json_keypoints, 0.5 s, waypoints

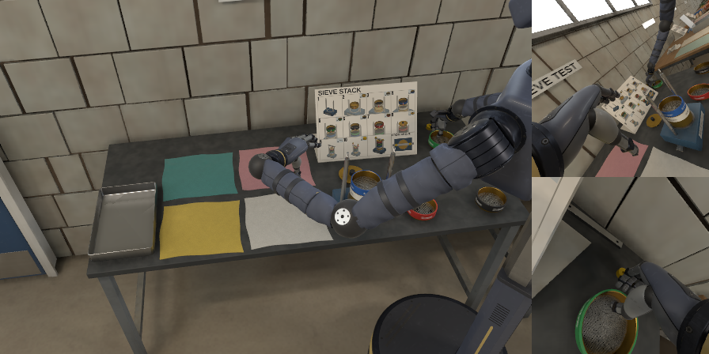R 459 -570 30, 0 0 -100, 78 -63 0, 26, tips 15 26 124, 21 67 125, 4 67 125, -13 68 122, -27 70 109. L 553 205 331, 2 -57 -82, -3 82 -57, 96, tips 15 12 123, 21 -106 124, 4 -106 125, -13 -107 122, -28 -104 102. Base. Camera -143 1088 1324, 51 -51 -69, -73 -69 -3
{"right": {"points": [459.0, -570.4, 150.2, 441.1, -555.6, 30.2, 476.8, -584.6, 30.1], "thumb": [14.8, 26.2, 124.4], "index": [21.5, 67.3, 125.0], "middle": [3.9, 67.2, 125.0], "ring": [-12.7, 67.9, 121.5], "little": [-27.4, 69.7, 109.1]}, "left": {"points": [550.1, 274.1, 429.4, 550.9, 252.6, 297.9, 554.1, 157.7, 364.5], "thumb": [15.0, 12.0, 123.1], "index": [21.1, -105.7, 124.2], "middle": [4.0, -106.2, 125.3], "ring": [-12.5, -106.9, 121.5], "little": [-28.1, -104.4, 102.2]}, "base": [0.0, 0.0, 0.000]}

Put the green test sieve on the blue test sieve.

{"right": {"points": [459.3, -570.0, 150.0, 445.2, -558.3, 30.0, 473.9, -581.6, 30.1], "thumb": [14.8, 31.2, 124.4], "index": [21.5, 63.8, 125.0], "middle": [3.9, 63.2, 125.0], "ring": [-12.6, 63.4, 121.5], "little": [-27.4, 65.2, 109.1]}, "left": {"points": [549.9, 274.1, 429.5, 550.7, 252.5, 298.0, 553.9, 157.7, 364.7]}}
